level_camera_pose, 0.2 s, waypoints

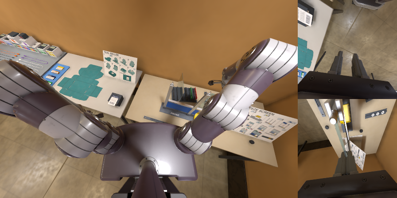R 512 584 325, 41 90 -14, 31 0 95, 5. L -383 647 165, -22 98 3, 1 4 -100, 28. Base. Head 0 62. Camera 1777, 0 88 47, 100 0 0
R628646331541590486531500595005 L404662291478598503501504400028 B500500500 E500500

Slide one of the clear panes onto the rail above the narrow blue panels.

R628652331540590487531500595000 L404662291478597503501503400028 B500501500 E501500
